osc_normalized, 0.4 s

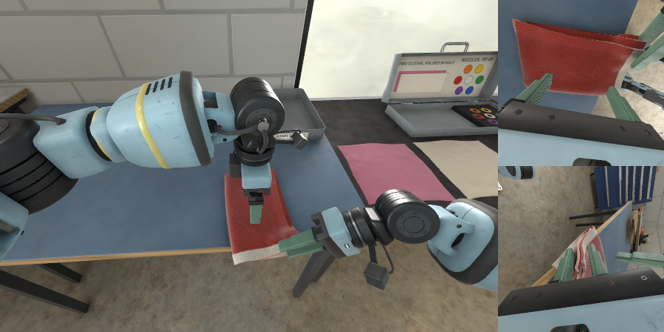R 381 -99 836, 2 83 -55, 1 55 83, 27. L 480 -33 887, 0 0 -100, -100 1 0, 100. Base. Head -4 45. Camera 217 -6 1242, 71 -5 -71, -7 -100 0

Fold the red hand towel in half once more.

[-0.013, 0.018, -0.001, -0.009, -0.091, 0.063, 0.21, 0.000, 0.000, 0.000, 0.000, 0.000, 0.000, -0.82, 0.000, 0.000, 0.000, 0.000, 0.000]
